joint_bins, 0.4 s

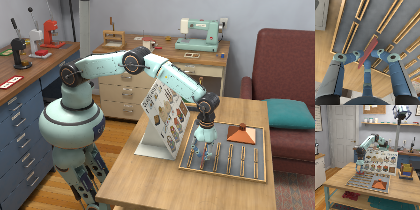R joints 15 59 52 1 64 -15, 643 -179 910, 0 0 -100, 100 -1 0, 20, tips 0 -19 147, 16 9 146, -15 9 146. Torso joints 306. Base. Camera 732 -1347 1780, -22 85 -48, 97 24 0

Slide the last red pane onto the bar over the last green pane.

128 128 128 128 128 128 22 128 132 128 125 126 128 131 126 128 128 128 128 128
